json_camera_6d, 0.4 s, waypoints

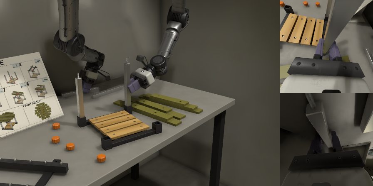R -290 -21 1667, -36 93 12, 48 30 -83, 30. L -44 -24 1390, -75 57 -32, -55 -28 79, 19. Base. Camera 1317, -1 -94 -35
{"right": {"position": [-0.290, -0.021, 1.667], "rotation": [0.800, 0.237, 0.551, 0.480, 0.296, -0.826], "gripper": 0.030}, "left": {"position": [-0.044, -0.024, 1.390], "rotation": [-0.362, -0.768, -0.529, -0.547, -0.284, 0.788], "gripper": 0.019}, "base": [0.000, 0.000, 0.000]}

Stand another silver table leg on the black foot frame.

{"right": {"position": [-0.291, -0.020, 1.668], "rotation": [0.801, 0.236, 0.550, 0.480, 0.297, -0.826], "gripper": 0.030}, "left": {"position": [-0.043, 0.000, 1.398], "rotation": [-0.364, -0.767, -0.528, -0.546, -0.283, 0.788], "gripper": 0.010}, "base": [0.000, 0.000, 0.000]}
